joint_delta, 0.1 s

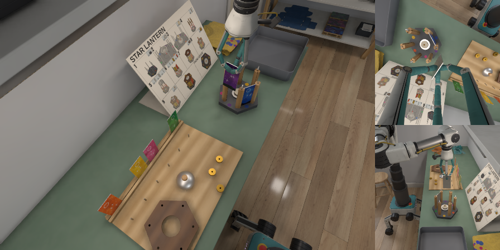R joints 83 78 -73 99 -92 96 119, 472 -420 231, 5 0 -100, 13 99 0, 0, tips 0 -6 198, 3 3 198, -4 3 198. Torso joints 372. Base. Camera 312 67 706, 33 -41 -85, -86 -51 -8

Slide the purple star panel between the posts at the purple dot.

R494528504494498496474542t500525489i469481482m531480482 B500500500
